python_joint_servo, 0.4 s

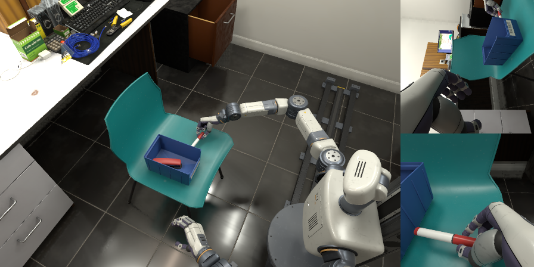R joints 81 69 -84 89 -99 37 -120, 665 -366 509, 25 57 -79, 91 -41 0, 5, tips 16 31 124, 16 60 126, 7 44 64, -10 41 57, -22 41 52. L joints 102 64 -79 105 99 -40 -48, 619 215 724, 76 -6 -64, -15 95 -26, 46, tips 15 -16 124, 21 -77 125, 4 -77 125, -12 -78 122, -28 -79 109. Torso joints 184. Base. Camera 509 475 1692, 11 -58 -81, -98 -21 2
right.servo_j([1.421, 1.205, -1.464, 1.557, -1.725, 0.650, -2.092])
right.gripper.move(0.005)
right.move_thumb(0.016, 0.031, 0.124)
right.move_index(0.016, 0.060, 0.126)
right.move_middle(0.007, 0.044, 0.064)
right.move_ring(-0.010, 0.041, 0.057)
right.move_little(-0.022, 0.041, 0.052)
left.servo_j([1.783, 1.119, -1.385, 1.830, 1.727, -0.702, -0.844])
left.gripper.move(0.046)
left.move_thumb(0.015, -0.016, 0.124)
left.move_index(0.021, -0.077, 0.125)
left.move_middle(0.004, -0.077, 0.125)
left.move_ring(-0.012, -0.078, 0.122)
left.move_little(-0.028, -0.079, 0.109)
torso.move(0.184)
base.move(0.000, 0.000, 0.000)

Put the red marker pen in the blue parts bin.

right.servo_j([1.585, 1.195, -1.395, 1.698, -2.033, 0.999, -1.585])
right.gripper.move(0.000)
right.move_thumb(0.017, 0.040, 0.122)
right.move_index(0.017, 0.050, 0.123)
right.move_middle(0.007, 0.044, 0.065)
right.move_ring(-0.011, 0.042, 0.058)
right.move_little(-0.021, 0.041, 0.052)
left.move_ring(-0.013, -0.077, 0.121)
left.move_little(-0.027, -0.079, 0.109)
